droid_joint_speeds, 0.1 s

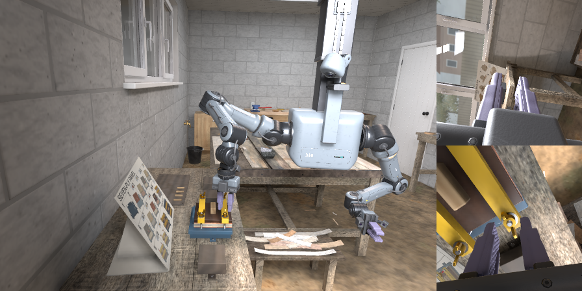R joints -27 119 18 115 -68 19 142, 405 -435 130, 0 0 -100, 21 98 0, 29. L joints -29 35 -54 128 61 8 -87, 327 172 19, 100 -1 -1, -1 -1 -100, 20. Torso joints 317. Base. Camera 1318 -353 597, -96 -12 -24, -13 99 3

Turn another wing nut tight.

[0.39, -0.11, -0.24, 0.08, -0.16, 0.04, -0.97, 0.72, 0.00, 0.00, 0.00, 0.00, 0.00, 0.00, 0.00, 0.79, 0.000, 0.000, 0.000, 0.00]
